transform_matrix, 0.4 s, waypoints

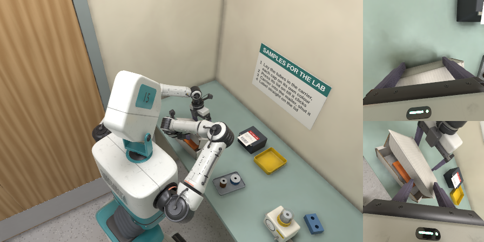R 462 71 129, 64 -8 -76, 50 -71 50, 69. L 599 121 43, 5 -26 -96, -15 -96 25, 128. Base. Camera -240 -553 1196, 49 50 -71, 72 -70 0
right matrix: 0.578 0.502 0.643 0.462 0.703 -0.707 -0.081 0.071 0.414 0.499 -0.762 0.129; gripper: 0.069
left matrix: 0.988 -0.146 0.054 0.599 -0.127 -0.957 -0.262 0.121 0.090 0.252 -0.963 0.043; gripper: 0.128
base: 0.000 0.000 0.000

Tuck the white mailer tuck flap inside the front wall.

right matrix: 0.622 0.548 0.559 0.448 0.695 -0.715 -0.073 0.073 0.360 0.434 -0.826 0.103; gripper: 0.068
left matrix: 0.988 -0.147 0.053 0.599 -0.129 -0.956 -0.263 0.121 0.089 0.253 -0.963 0.043
